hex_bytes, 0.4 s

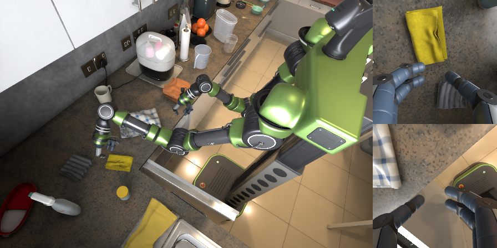R 47 884 642, -16 99 -6, 93 17 34, 32, tips 0 -25 146, 12 24 146, -12 23 147. L -319 884 381, -6 98 -16, -34 -17 -92, 31, tips 0 24 145, 12 -24 146, -12 -24 147. Base. Camera 1903, 7 84 54, 100 -9 0

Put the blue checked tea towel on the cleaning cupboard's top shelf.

800800800800800800BF6800800800800800800800800800800800800800800800BFD800800800800800800800800800BCF95786C
